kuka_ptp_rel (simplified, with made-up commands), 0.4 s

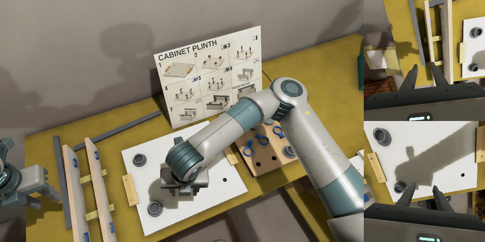R joints 93 11 -86 119 -86 92 -52, 428 42 82, 0 1 -100, -35 -94 -1, 58. L joints 131 63 -124 108 107 -88 39, 532 422 169, 0 0 -100, 0 -100 0, 44. Torso joints 605. Base. Camera 245 114 817, 50 -19 -84, -37 -93 -1

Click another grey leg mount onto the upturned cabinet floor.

R: PTP_REL {A1 0.17, A2 13.89, A3 0.58, A4 8.48, A5 1.13, A6 0.32, A7 -5.36}
L: PTP_REL {A1 -0.18, A2 0.10, A3 -0.09, A4 0.08, A5 -0.17, A6 0.22, A7 -0.01}
SET_torso({t1 2.1})
